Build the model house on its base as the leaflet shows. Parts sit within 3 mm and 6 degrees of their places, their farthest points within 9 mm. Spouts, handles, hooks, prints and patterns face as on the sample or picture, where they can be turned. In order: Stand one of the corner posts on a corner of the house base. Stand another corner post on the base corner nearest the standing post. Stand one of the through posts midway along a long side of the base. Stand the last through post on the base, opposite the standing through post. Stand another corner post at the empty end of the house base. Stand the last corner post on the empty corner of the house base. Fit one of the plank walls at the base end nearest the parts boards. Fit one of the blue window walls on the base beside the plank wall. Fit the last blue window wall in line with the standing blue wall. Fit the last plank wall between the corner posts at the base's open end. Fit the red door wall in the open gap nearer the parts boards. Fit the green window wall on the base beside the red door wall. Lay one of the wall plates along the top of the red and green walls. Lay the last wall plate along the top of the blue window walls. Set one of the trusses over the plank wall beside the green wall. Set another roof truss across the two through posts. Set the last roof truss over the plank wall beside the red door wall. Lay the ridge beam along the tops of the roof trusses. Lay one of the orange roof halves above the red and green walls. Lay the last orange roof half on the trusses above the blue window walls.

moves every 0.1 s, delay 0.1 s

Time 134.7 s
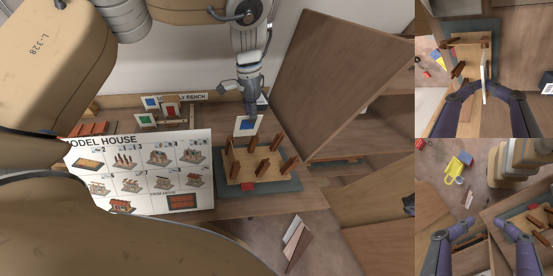C549 R600566260499600499410500543034t500475646i500526647e625493213 L539577334524597496492506600000t500508645i500493646e470504318 E525550

L498510499
L498505499
hold
hold
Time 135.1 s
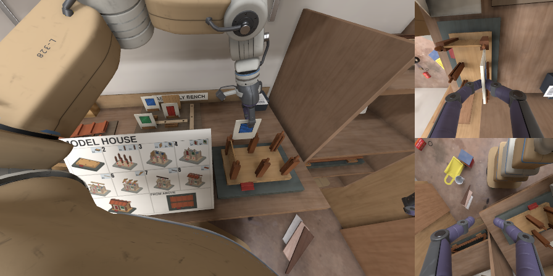C549 R600566260499600499410500543034t500475646i500526647e625493213 L539581333524597496492506600000t500508645i500493646e469507320 E525550

L499509499
L499519500
L498526500
L498526500
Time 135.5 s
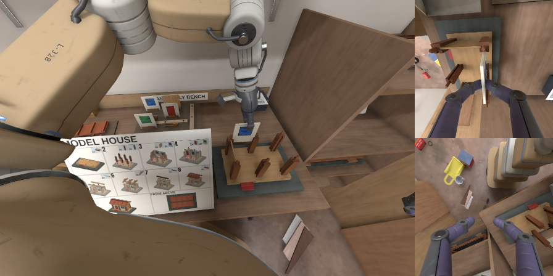C549 R600566261499600500410500543034t500475646i500526647e625493213 L539586334524597496492506600000t500508645i500493646e470509321 E525550

L498527499
L499528498
L499525499
L499521499
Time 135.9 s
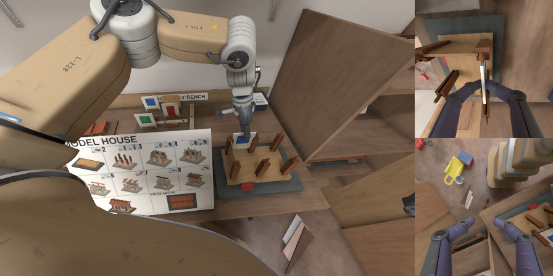C549 R600566260499600499410500543034t500475646i500526647e625493213 L539598333523597496492506600000t500508645i500493646e470516324 E525550

L498514499
L498508499
hold
L498501500
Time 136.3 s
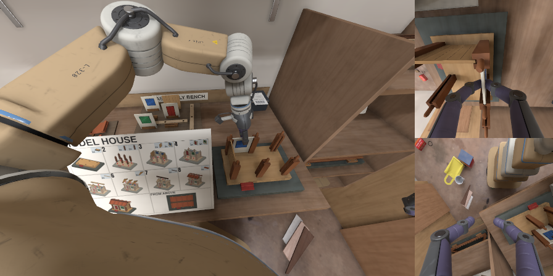C549 R600566260499600499410500543034t500475646i500526647e625493213 L539604334524597496492506600000t500508645i500493646e470521325 E525550

hold
hold
L499500499500501500500t500482490i500530481
L499499499t500494497i500511495
Lt500501500i500499500
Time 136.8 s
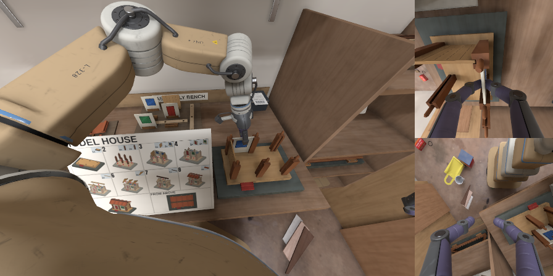C549 R600566261499600499410500543034t500475646i500526647e625493213 L539604334524597496493506600000t500508645i500493646e470521325 E525550

L498498499t500503500i500497500
L498489499t500504500i500496500
L498479499t500511501i500489500
L498473500t500509501
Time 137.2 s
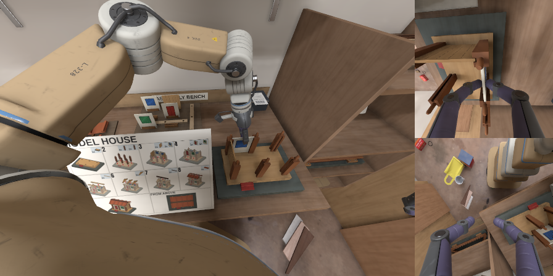C549 R600566260499600499410500543034t500475646i500526647e625493213 L539601334524597496493505600006t500512645i500489646e470520324 E525550

L495472502500499499500t500505501i500493501e496482496
L484474509501498499500i500498500
L472477517501497498500
L461484524500496497500
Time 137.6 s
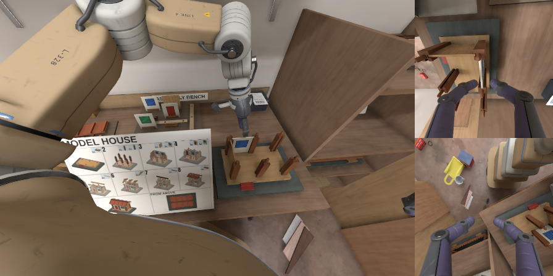C549 R600566261499600500410500543034t500475646i500526647e625493213 L535591337525597498491504600021t500520646i500481647e466513324 E525550

L455492528500496497500
L451498530501495497500
L451501529501495497500
L451504526501496497500
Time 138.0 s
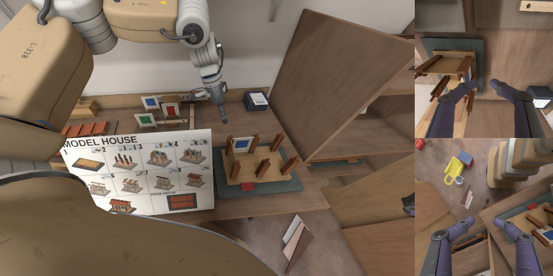C549 R600566260499600499410500543034t500475646i500526647e625494213 L517588348530595501485504599021t500519646i500482646e448512328 E525550

L449505524501496497500
L450506522502495497500e458507497
L449507521502495497500e459507494
L449507518501496497500
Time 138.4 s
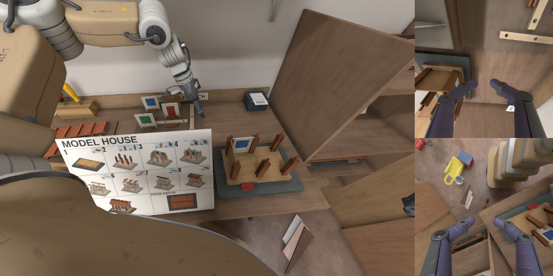C549 R600566260499600499410500543034t500475646i500526647e625494213 L496591359534594505478503598021t500519646i500482646e428515328 E525550

L452508516501496498500
L463506512501496498500
L474504508
L486501503501499500500
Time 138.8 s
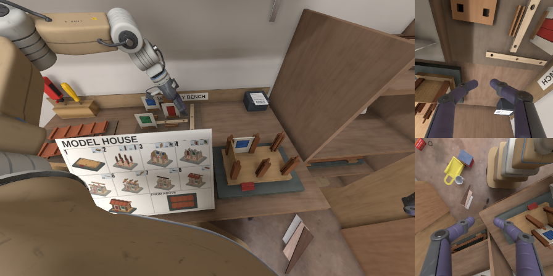C549 R600565261499600499410500543034t500475646i500526647e626493213 L478594366538592508473503596021t500519646i500482646e413519324 E525550

L496499500
hold
hold
hold
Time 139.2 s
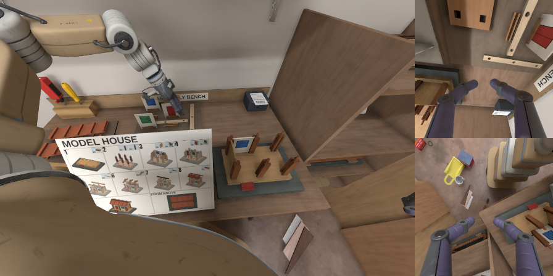C549 R600566261499600499410500543034t500475646i500526647e625493213 L476594367538592508473502596021t500519646i500482646e410520324 E525550

hold
L501498498
L502498498
hold
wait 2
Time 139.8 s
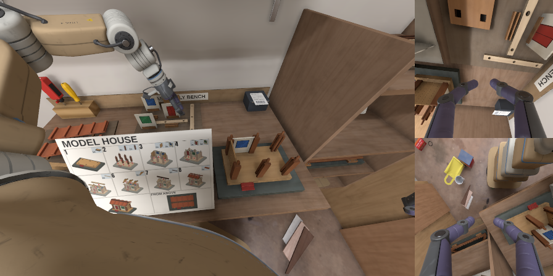C549 R600566261500600499410500543034t500475646i500526647e625493213 L477594367538592508473502596021t500519646i500482646e410520324 E525550

B499501499
B496507493
B491515485
B485525476
B480533468
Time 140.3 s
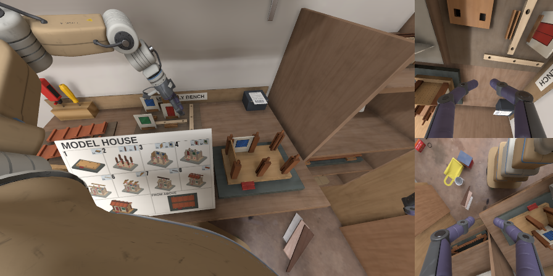C550 R600566260499600499410499543034t500475646i500526647e624493213 L476594366537592508473502596021t500519646i500482646e409520323 E525550

B476540461
B474544457
B472547455
B471549452
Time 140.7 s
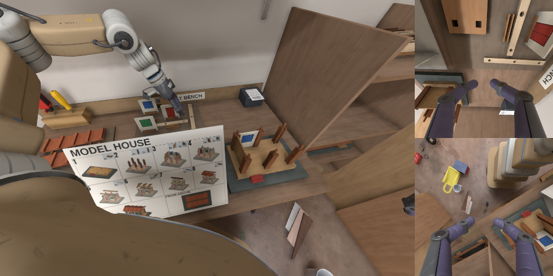C549 R600565260500600500410500543034t500475646i500526647e626493213 L476594366538592508473502596021t500519646i500482646e410520324 E525550

B471548453
B472547455
B476541461
B479535466
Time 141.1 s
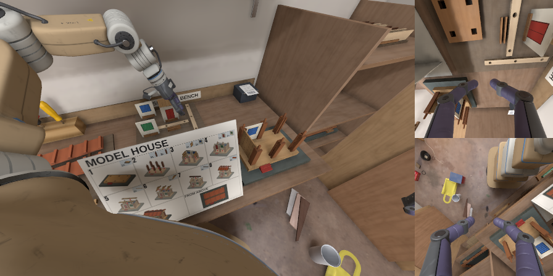C549 R600565261500600500410500543034t500475646i500526647e626494213 L477594367538592508473502596021t500519646i500482646e411520324 E525550

B483528472
B489518482
B494510491
hold
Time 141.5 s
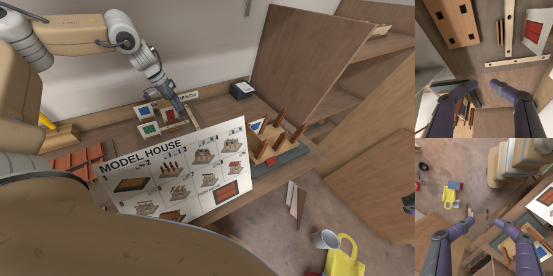C549 R601565261500600499410500543034t500475646i500526647e627494213 L477594367538592508473503596021t500519646i500482646e412520324 E525550

hold
hold
hold
L487499505501499499500
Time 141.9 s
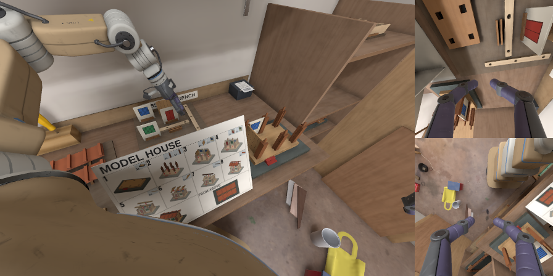C549 R600566261499600499410500543034t500475646i500526647e625494213 L477594367537592508473502596021t500519646i500482646e410520324 E525550

L474500512501498498500
L462502519501497498500
R500499499 L454503523501496497500
L450504525502495497500
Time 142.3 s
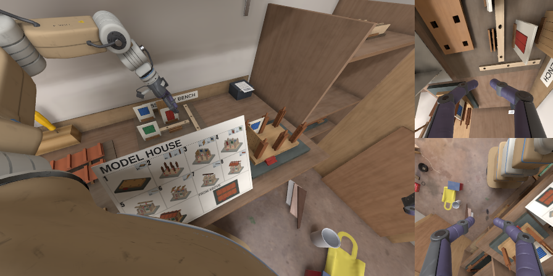C549 R600565261499600499410500543034t500475646i500526647e625493213 L467595372539591510470502595021t500519646i500482646e406522322 E525550

L448504525502495497500
L448505524502495498500
L448505523503495498500
L447505523503495498500
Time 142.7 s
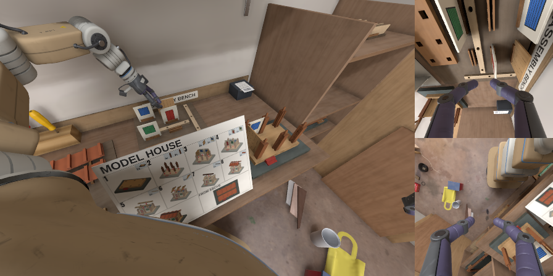C549 R600565261500600499410500543034t500475646i500526647e626494213 L446597383543589515464502593021t500519646i500482646e401525319 E525550

L448505522502495497500
L454504519502496498500
L461504515502497499500
L475506509
